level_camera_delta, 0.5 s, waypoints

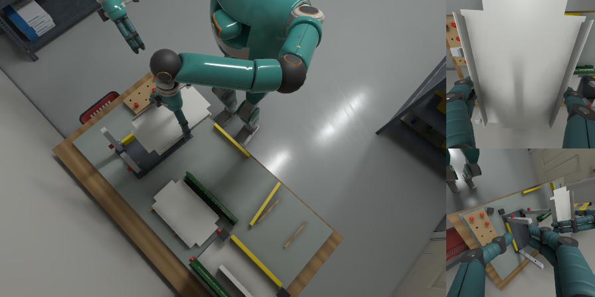R -257 776 621, 40 80 -45, 35 -59 -73, 23, tips 0 -21 145, 12 20 147, -12 20 147. L -144 818 395, -9 99 -8, 66 0 -75, 126, tips 0 76 144, 12 -78 144, -12 -77 145. Base. Camera 1092, 1 94 34, 100 -1 0

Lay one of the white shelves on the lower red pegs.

R501500500499499501501t500500500i500500500m500500500 L419509521500500500496t500471507i500522507m500525506 B500500500
